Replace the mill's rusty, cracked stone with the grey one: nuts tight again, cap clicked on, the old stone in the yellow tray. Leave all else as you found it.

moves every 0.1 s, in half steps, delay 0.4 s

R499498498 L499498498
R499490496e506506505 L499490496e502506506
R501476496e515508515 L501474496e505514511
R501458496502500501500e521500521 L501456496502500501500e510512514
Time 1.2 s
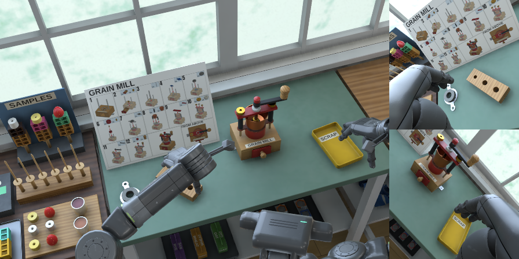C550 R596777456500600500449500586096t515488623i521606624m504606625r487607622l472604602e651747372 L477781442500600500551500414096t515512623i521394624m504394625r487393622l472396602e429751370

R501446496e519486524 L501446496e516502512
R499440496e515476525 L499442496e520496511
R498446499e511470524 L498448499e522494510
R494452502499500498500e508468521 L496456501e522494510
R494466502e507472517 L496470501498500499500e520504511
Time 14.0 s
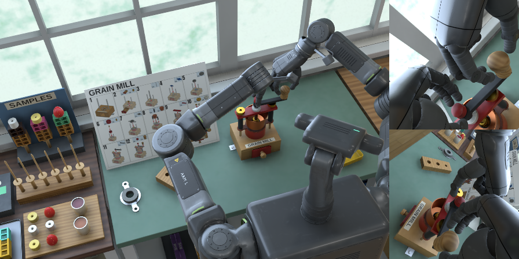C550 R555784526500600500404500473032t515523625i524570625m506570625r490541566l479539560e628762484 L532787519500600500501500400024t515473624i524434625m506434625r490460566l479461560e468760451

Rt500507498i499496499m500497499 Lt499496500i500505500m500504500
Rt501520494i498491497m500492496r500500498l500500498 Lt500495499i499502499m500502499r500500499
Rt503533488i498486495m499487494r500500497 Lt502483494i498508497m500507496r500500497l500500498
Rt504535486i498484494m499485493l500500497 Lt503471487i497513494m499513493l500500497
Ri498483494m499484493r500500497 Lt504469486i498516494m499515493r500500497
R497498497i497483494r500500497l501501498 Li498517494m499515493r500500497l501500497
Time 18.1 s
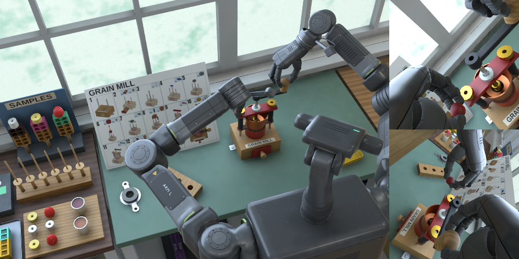C550 R554774526499600498404498473022t515528624i524564625m506565625r489543556l478542551e624756484 L513791503501600500501500400012t515467624i524440625m506440625r490457556l478459551e445766438

R510586435500480500500e546550485 L477602479
R510598435498478501500e541554484 L483604484
R509598437498478501500e535552484 L489598491
R508604441500476500500e527554484 L494588493
R507604446500476500500e520550484 L497566497
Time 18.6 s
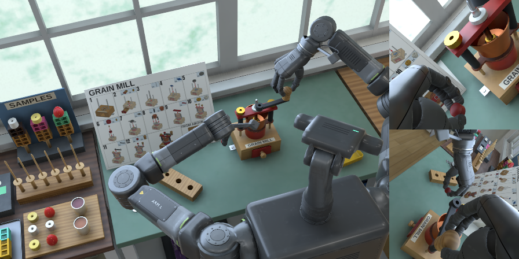C550 R555782514499600498408498462022t515528624i524564625m506565625r489543556l478542551e633764482 L503816495501600500501500400012t516467624i524440625m506440625r490457556l478459551e436779426

R506606450500478500500 L499540498
R506604457498478501500
R504592470500482500500
R501572483500488500500
R500544494500494500500
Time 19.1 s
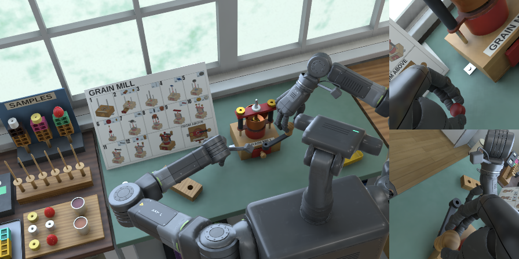C550 R558808500500600498417498444022t515528624i524564625m506565625r489543556l478542551e640778477 L501838494501600499501499400012t516467624i524440625m506440625r490457556l478459551e436788422

hold
hold
R499496498
hold
hold
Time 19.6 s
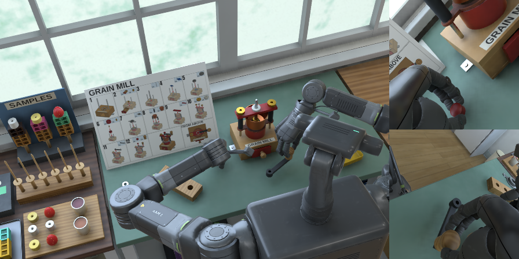C550 R558827494500600497424498435022t515528624i524564625m506565625r489543556l478542551e640785475 L501839494501600500501500400012t516467624i524440625m506440625r490457556l478459551e436789422

hold
L502498499
R502498499
Rt504528490m499486494
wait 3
R501512498504500501500 L501504498503502495500
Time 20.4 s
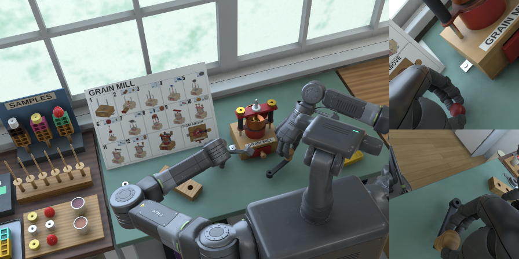C550 R558828495500600498424498435022t515528624i524564625m506565625r489543556l478542551e640785475 L501839494501600500501500400012t516467624i524440625m506440625r490457556l478459551e436789422

R501526496506500500500 L501508498505502490500
R501530496 L499512496
R499520496504500499500 L498510499
L499508498
R501502498
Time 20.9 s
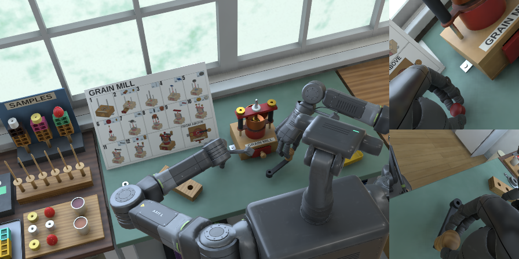C550 R559829495500600499424499435022t516528624i524565625m506565625r489543556l478542551e641786475 L501840494503600500500500400012t516467624i524440625m506440625r490457556l478459551e436790421

hold
hold
R499498498
hold
hold
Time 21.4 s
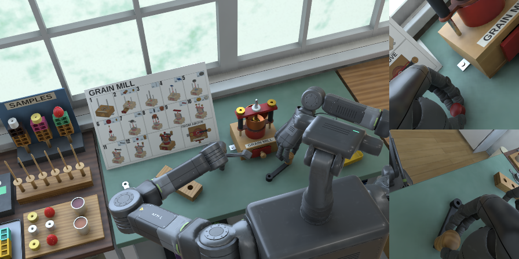C550 R559833494500600501424501435022t515528624i524565625m505565625r489543556l478542551e641787474 L501842494505600502500502400012t516467624i524440625m506440625r490457556l478459551e435791420

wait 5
Rt503526491 Lt503476491m500512495
Rt501513497i499493498m500493498 Lt501488497i499506498m500506498
R502500499t500499500i500501500m500500501 L500498500500498500500t500501500i500499500m499500500
Rm500501500 Lm500499500
Rt500499500i500502500m500502500 Lt500501500i500498500m500498500
Rt500499500i500502500m500502499 Lt500501500i500498500m500498500
R499498498t500497500i500503500m500503500 L501496498t500503500i500497500m500497500
R499484498t500491500i500508500m500509500r500499502l500500502 L501488498500502500500t500510500i500491500m501490500r500501502l501502502
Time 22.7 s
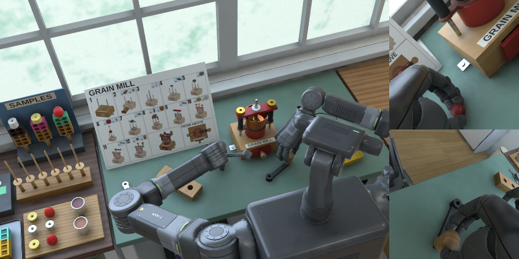C550 R559833494500600501424501435025t515526625i524566626m506566626r489543556l478542551e641787474 L501842494505600502501502400014t515468624i524439625m505439625r490457556l478459551e436791420

R499466498500502500500t500491500i499509500m500510500r500498506l500499504 L499476498t500516500i499486500m501485500r500502506l500502505
R499450498500510500500m501507500r500499504l501498506 L499464498502504499500t500512500m501488500r500502504l501502505
R499446498500520500500r500499507l501499504 L499456498500508500500t500506500r500503504l500501503
R500446500500530500500l500500503 L501448498500512500500i500498500r500502503l500500502
R501448502501538502500r500499505l500500502 L500442500500518500500r500501503l500500502
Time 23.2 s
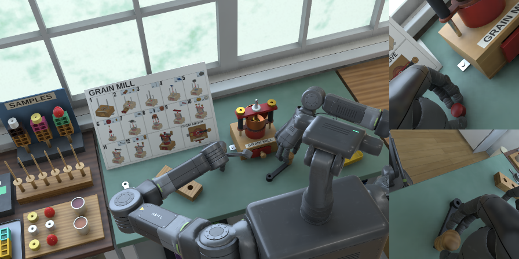C550 R559832495500600501424501435037t515520625i524572626m506573626r490542557l478542552e641786475 L502840494505600502500502400028t515475624i524432625m506432625r490458557l479460552e435790420

R499450502501540502500r500500502 L502438501500522500500r500500502
R497450503500540500500 L503434503501526502500r500500502l501500502
R496450507500542500500l501500501 L504432505501528502500r500500502e494456508
R494452508500542500500 L504434505499528502500l500500502
R493454510500540500500l501499501 L506434507500528500500r500499501l500500501
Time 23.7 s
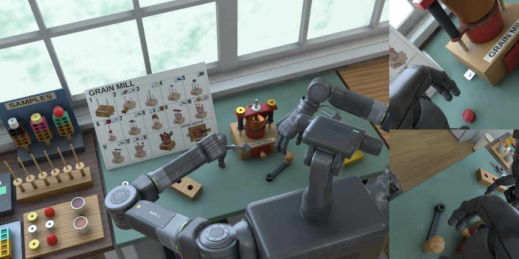C550 R559819495500600501411501454046t515516625i523577626m506577626r490540565l478540558e646781473 L502829494505600501490502401046t515484624i524423625m506423625r490461563l478461557e433783420

R493454512500540500500e509472502 L509436508500528500500
R492454515501542502500 L510434512500528500500
R492454515500542500500 L512436511501528502500
R489456518498540501500 L515436515501528502500
R487458518500540500500 L516440518501528502500
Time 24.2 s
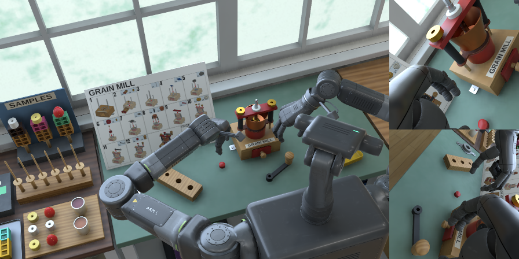C550 R557807497501600501401501488046t515516625i523577626m506577626r490540566l479539559e649775473 L503812496504600500466502406046t515484624i524423625m506422625r490460566l479461560e432774423

R488460522501540502500 L517442524501528502500
R486460523500540500500 L520444525500528500500
R486462525500542500500 L525448528500526500500
R485466527500542500500 L525454530501526502500
R484468530500542500500 L528464533502526501500
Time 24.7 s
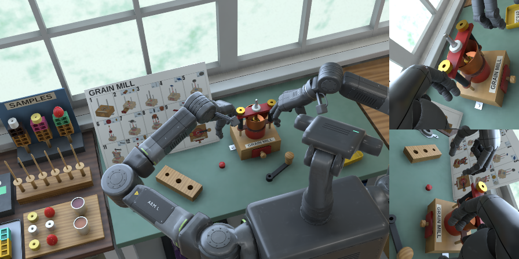C550 R555796502501600500403500525046t515516625i523577626m506577626r490540566l479539559e648770474 L506797500502600500444501417046t515484624i524423625m506422625r490460566l479461560e436767429

R482470532500540500500 L530474537502524501500e544482537
R480476533502540499500 L528492533501522502500e543488533
R479482535502540499500 L523504529501520502500
R478490538502542499500 L519516522502518499500
R478498538500542500500 L513520517502516499500
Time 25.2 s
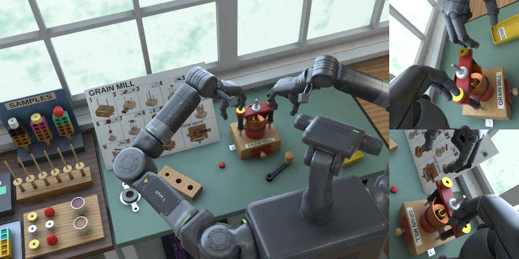C550 R551788510500600499419501558046t515516625i523577626m506577626r490540566l479539559e642764478 L513785508501600500426501433046t515484624i524423625m506422625r490460566l479461560e446762439

R482512530501538502500 L509524510502514499500
R486522523502536501500 L506522505500512500500
R493526512502530499500e479502506 L502514499
R495520504502522499500e487500504
R499510498500512500500
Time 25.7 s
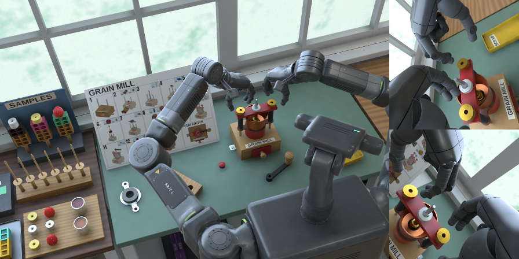C550 R546786520500600499444500583046t515516625i523577626m506577626r490540566l479539559e632761482 L518788515501600500416500446046t515484624i524423625m506422625r490460566l479461560e454764444

R499504496
hold
hold
hold
R499508496t500506500i500495500m500494500 L499508498t500495500i500505500m500505500
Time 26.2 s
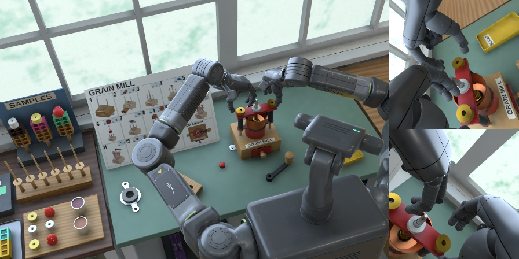C550 R544791523500600500462500593046t515516625i523577626m506577626r490540566l479539559e629762483 L519791516501600500414500449046t515484624i524423625m506422625r490460566l479461560e454765444

R499518496 L499516498502500501500
R499526496i500494500m500494500 L499524498i500505500m500505500
R499524498t500505500i500494500m500494500 L499522498t500496500i500504500m500505500
R499518498t500504500i500494500m500494500 L499516498i500504500m500505500
R499508498t500505500i500494500m500494500 L499508498t500496500i500504500m500505500
R499502498t500505500i500494500m500494500 Lt500496500i500504500m500505500
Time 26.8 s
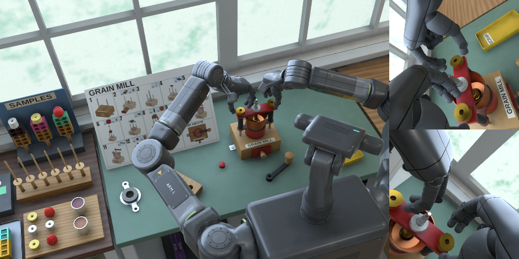C550 R544794523500600500462500592036t515521625i523572626m506572626r490540566l479539559e630764483 L519794516500600501414500449037t515479624i524428625m506427625r490460566l479461560e454767444

Rt500505500i500494500m500499500 Lt500496500i500504500m500505500
Rt500502499i500498499m500498499 Lt499496500i500504500m500505500
Rt500511497i499495498m500494497r500500499l500500499 Lt499496500i500505500m500505500
Rt501520493i499490496m499489495r500500497l500500497 Lt500495499i500502499m500502499
Rt502526491i498487495m499487494l501500497 Lt501486496i499506498m500506497r500499498l500499498
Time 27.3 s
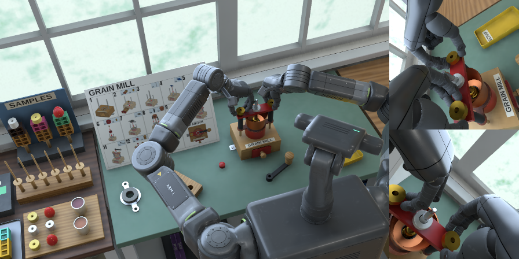C550 R544797523500600500462500592024t515526625i524564626m507565626r490540566l479539559e630765483 L518797516500600500414500449025t516474624i524434625m506435625r490460566l479461560e454768444

Rm499487495r500500497 Lt502477492i498510497m499510495r500500497l501500497
Rt503524492i498488496r500500497l501501498 Lt503475491i498511496m499512494l501500497
Rl501500498 Li498513496m499513495r500500497l501499497
R501496498500486500500r500500497l500500498 L501498498500486500500r500500497l501500498
R501498498500460500500r500501497l500500498 L501498498500460500500r500500497l500500498
R501498498500440500500 L499498498500440500500r500500497l500500498
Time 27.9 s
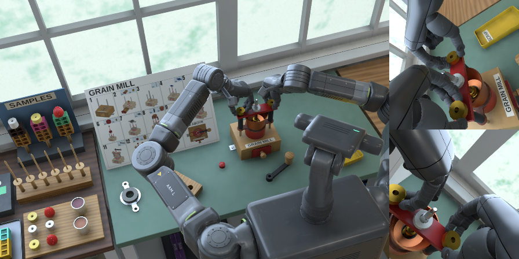C550 R544797523500600500462500592020t514528624i524563625m506564625r490540563l479539556e630765483 L518797516500600500414500449020t515471624i524435625m506437625r490460564l479461557e454768444

R499498496500432500500r500501497l500501498 L499498498500432500500e483480490
R499498496500432500500e513504496 L498498499500430500500t507475492i498511497r500499497l500499498
R496498495500430500500t495523492i498486496m500490496r500501498 L498498499500430500500
R496498495500430500500t493523492l500501499 L498498499500430500500t509474492l500499498
R498498492500430500500 L499498498500432500500r499499499
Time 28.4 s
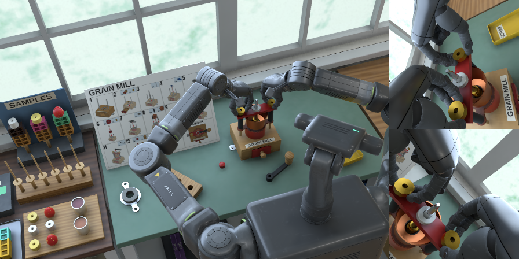C550 R545797523500600500437500578019t520529624i524564625m505563625r490541559l479540553e634767481 L519797516500600500432500427020t511472624i524437625m506437625r491460559l479460554e451766442

R498498494500444500500t493523492r500501499l500501499 L501498498502446499500
R499498496500470500500 L501498498500470500500t502475491i498512496r499499499l500499499
hold
hold
R500498500500500500500t501518494i499492497m500491496 Lt501480494i498509497m500508497r500499500
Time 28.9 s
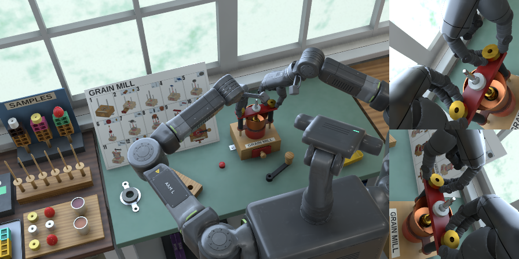C550 R544797523500600500404500529020t517529624i524564625m505563625r490542556l478541551e633769482 L518797516500600500484500401020t517472624i524436625m505438625r490459557l478459551e453762444

Rt500506499i500497499m500497499 Lt500493498i499503499m500503499
Rt500499500i500501500m500501500 Lt500501500i500499500m500499500r500501500
R499498498t500499500i500501500m500501500 Lt500501500i500499500r500501500
Rt500499500i499502500m500502500 Lt500502500i500498500m500498500
R499498498500504500500t500498500i499502500m500502500 L501498498500504500500t500502500i500498500m500498500
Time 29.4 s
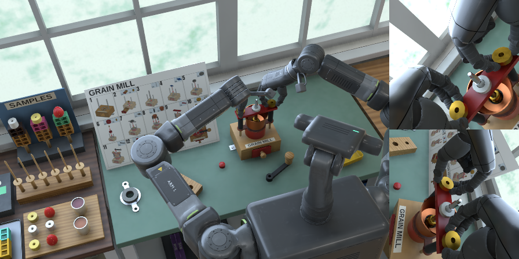C550 R544797523500600500402500522020t514528624i524563625m505564625r490542556l478542551e633769482 L518797516499600500492500400020t517472624i524436625m505438625r490458556l478458551e454762444

R499498498500524500500t500495500i500506500m500506500r500499502l500499501 L501498498500518500500t500505500i500495500m500493500r500500502l500501501
R499498498500544500500t500489500i500512500m500513500r500497503 L499498498499534498500t500509500i500490500m500486500r500501504l501502503
R499498498502556499500t500492500i500512500m501514500r500499506l501498505 L497498497499542498500t499508500i500490500m501487500r500499505l501502506
R499498496501556502500m501508500r500499504l501499504 L497498497501540498500i500492500m501493500r500501506l500501504e484506488
R494496495495546510500t501499500i500505500m501501500r500500503 L502496499501518489500i500497500
R491494496487530518500i500501500m500498500r500500502l501499503 L508494500500496479500r500502503l500500502
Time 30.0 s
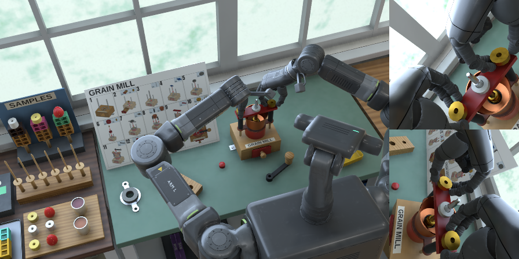C550 R544797523500600500405500532031t514523625i524568625m505569625r490542557l478541551e634769481 L519797516499600500484500401031t516477625i524431625m505432625r490459557l478459551e452762443

R491494496486522523500i500499500r500500502 L514496498500482471500r500500502
R491494496488518522500r500500502l500499503 L513494501502480472500i500501500r500500502
R498494507492512515500r500500502e511504495 L513496515503486480500l500500502
R507496523496506507500r500500502 L515496529
R508498541l500501501 L513498546
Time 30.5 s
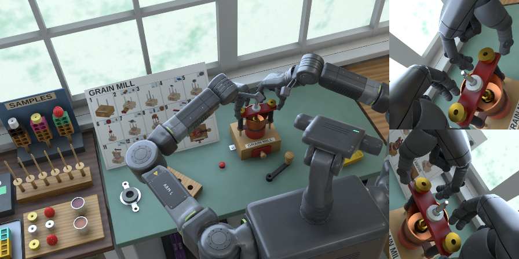C550 R543796522491599495424496565047t515516625i524579625m506578625r490540563l479539557e637769480 L520796516510600500468503405047t515484624i524422626m506422626r490460564l478460557e449766441

R497498549 L505498553t500499500l501500501
R476498547t498504500 L482498547t498495500
R455498530t499508499 L462498528
R448498499t501509499 L452498493t495496500
R458496469t504508500 L457498460t495500500
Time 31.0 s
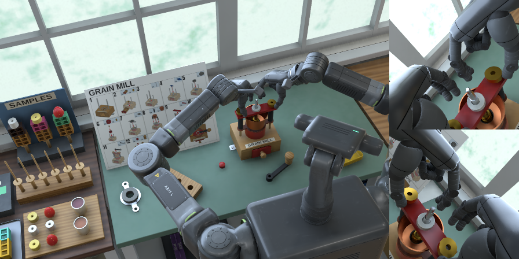C550 R543796527481598491430493571052t517511625i523578625m506578625r490540565l479539559e636770480 L524796523521598502476507403050t518488625i524423626m506422626r490460566l478460559e454767444

R489494447 L485498442t495504500
R521496444t504500501 L514498442t498508500e479498485
R547498468t502496501 L539496468t501508500e506492507
R553500495t500493501 L550498500t506507500
R537500529t497492500 L541500534t507503500
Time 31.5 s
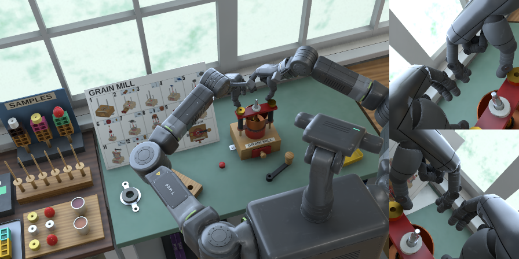C550 R534796530482598491430493571041t513522624i523578625m506578625r490540565l479539559e630770483 L516796525521598502477507403039t513476624i524423626m506422626r490460566l479460560e449768440

R513500551t493494500e487492506 L517500553t507497501
R479500550t492500499 L485500550t503492501
R454500534t493507499 L461498530t499490500
R446500501t498509499 L450500494t496492500
R456498469t502508500 L455498461t494497500
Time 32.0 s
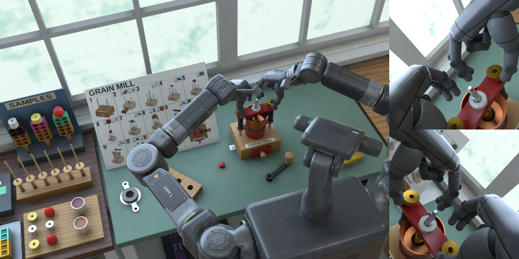C550 R543795527481598491430493571051t521511625i523578625m506578625r490540565l479539559e636770480 L524795522521598502476507403055t516493624i524423626m506422626r490460566l479460560e454767444

R489494449t504505501 L483498440t493503500
R521496444t506500501 L512498440t495510501
R546498464t505494501 L540498466t500512501
R554500493t501489502 L553498497t505511501
R539502528t497489501 L543500533t507505501e542490531
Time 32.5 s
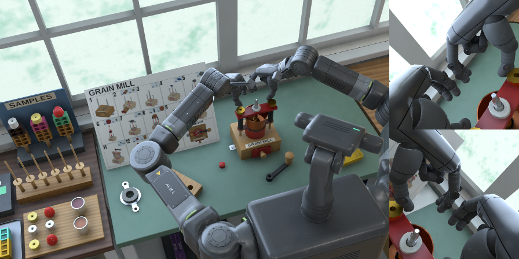C550 R534796531482598491430493571042t510521623i523578625m506578625r490540565l479539559e630769483 L516795525521598502477507403035t515473623i524423626m506422626r490460566l479460560e449768441

R515502552t494492501 L520502555t507498501
R479502550t493498500 L487502549t504494500
R454502534t494505500 L461500530t499490500
R444500502t497508499 L448500494t496492500
R456500469t502509500 L453500461t493497500
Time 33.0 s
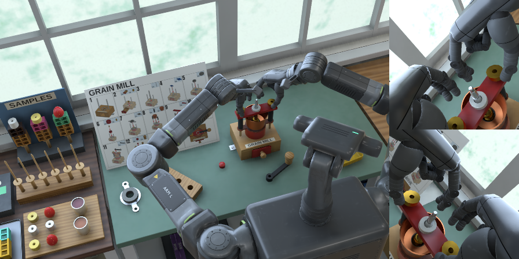C550 R543795527481598492430493571051t520511625i523578625m506578625r490540565l479539559e636770480 L524795522521598502476507403056t516493624i524423626m506422626r490460566l479460560e454767444

R486496446t506507500e517496495 L481500441t492503500
R521496442t508501501 L512498440t494511501
R545498462t507494501 L539498464t499512501
R556502492t502489501 L553498497t504510501
R539502528t498489501 L543500533t506505501
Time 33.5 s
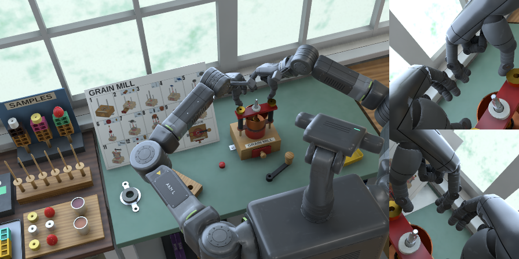C550 R535795531482598491430493571042t508521623i523578625m506578625r490540565l479539559e630769483 L516795525521598502477507403034t515472623i524423626m506422626r490460566l479460560e449767441

R515502552t494492500 L518502555t505500500
R477502550t494498500 L483502549t502496500
R451500531t496503500 L458500527t499495500e498492501
R445498497t499504500 L449498490t497497500
R459496466t501504500 L457496458t495500500
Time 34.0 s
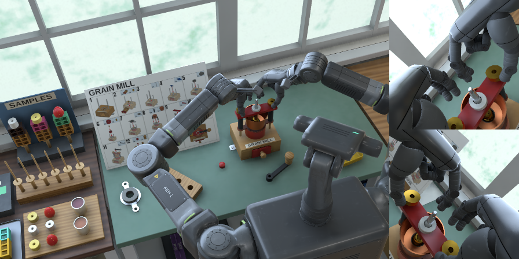C550 R543795527481598492430493571051t519512625i523578625m506578625r490540565l479539559e636769480 L525795522521598502476507403053t516490625i524423626m506422626r490460566l479460560e455767444

R491496446t504501500 L487498439t496504500
R524496445 L516498441t499506500
R549498469t501495501 L541498469t502504500
R556500498 L551498502t503502500
R546502522t498498500e526496490 L546500528t502500500
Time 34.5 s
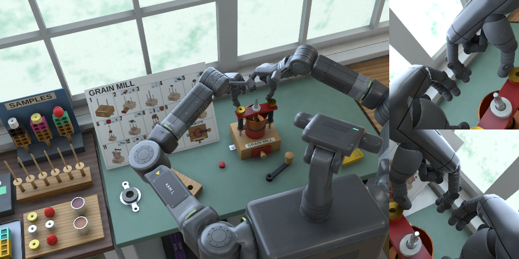C550 R534795530482598491430493571044t513519624i523578625m506578625r490540565l479539559e630769483 L516795525521598502477507403042t513480624i524423626m506422626r490460566l479460560e449767440

R532502530t498500500 L533500534t501498500
R516498520t499501500 L517498522t500497500
Rt500502500
hold
hold
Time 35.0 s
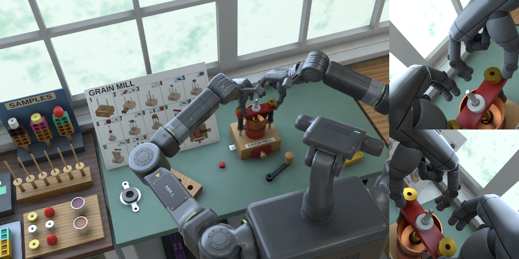C550 R545795527481598491430493571048t516515625i523578625m506578625r490540565l479539559e639769480 L526795522520598502476507403049t515486624i524423626m506422626r490460566l479460560e455767445

hold
L500500500
hold
R497500497
hold
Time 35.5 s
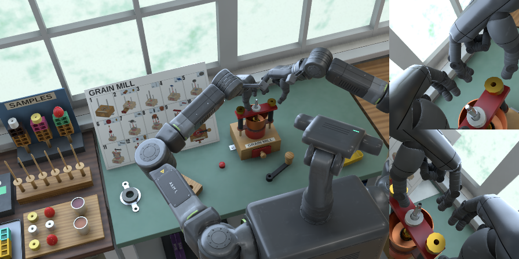C550 R546795529481598492430493571046t515516625i523578625m506578625r490540565l479539559e639769479 L527795524521598502476507403046t515484624i524423626m506422626r490460566l479460560e456767445

hold
hold
R482496511 L481498512
R463494523 L463496523
R448496521 L451496518
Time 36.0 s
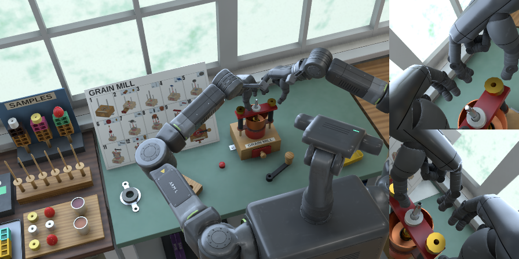C550 R546795529481598491430493571046t515516625i523578625m506578625r490540565l479539559e639769479 L527795524521598502476507403046t515484624i524423626m506422626r490460566l479460560e456767445

R445496505 L448498500e477496486
R458496477 L458498469500500500500
R481494456t503498500 L476496447t499504501
R514496448 L507496444t500504501
R540498459t501496500 L532496460t502504501
